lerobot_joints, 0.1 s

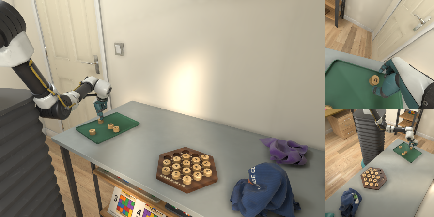R joints 23 -3 73 22 -68 -44, 544 -138 827, 0 0 -100, 75 66 0, 29, tips 15 17 124, 15 77 126, 6 43 74, -10 40 66, -21 39 59. Torso joints 448. Base. Camera -492 -715 1359, 90 18 -40, 19 -98 -1
{"j1.pos": 22.9, "j2.pos": -2.7, "j3.pos": 73.1, "j4.pos": 22.2, "j5.pos": -68.0, "j6.pos": -44.0, "grip.pos": 30, "thumb_x.pos": 14.8, "thumb_y.pos": 16.7, "thumb_z.pos": 124.5, "index_x.pos": 14.7, "index_y.pos": 77.0, "index_z.pos": 125.6, "middle_x.pos": 6.5, "middle_y.pos": 43.5, "middle_z.pos": 73.8, "ring_x.pos": -9.8, "ring_y.pos": 39.9, "ring_z.pos": 65.6, "little_x.pos": -21.4, "little_y.pos": 38.9, "little_z.pos": 59.3, "t1.pos": 448.1, "forward.pos": 0.0, "left.pos": 0.0, "turn_left.pos": 0.0}

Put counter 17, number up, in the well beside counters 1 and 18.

{"j1.pos": 22.9, "j2.pos": -2.6, "j3.pos": 71.7, "j4.pos": 22.5, "j5.pos": -66.8, "j6.pos": -44.6, "grip.pos": 22, "thumb_x.pos": 14.8, "thumb_y.pos": 21.7, "thumb_z.pos": 124.5, "index_x.pos": 14.7, "index_y.pos": 71.0, "index_z.pos": 125.6, "middle_x.pos": 6.5, "middle_y.pos": 43.5, "middle_z.pos": 74.0, "ring_x.pos": -9.8, "ring_y.pos": 39.9, "ring_z.pos": 65.8, "little_x.pos": -21.2, "little_y.pos": 38.9, "little_z.pos": 59.3, "t1.pos": 448.0, "forward.pos": 0.1, "left.pos": 0.0, "turn_left.pos": 0.0}
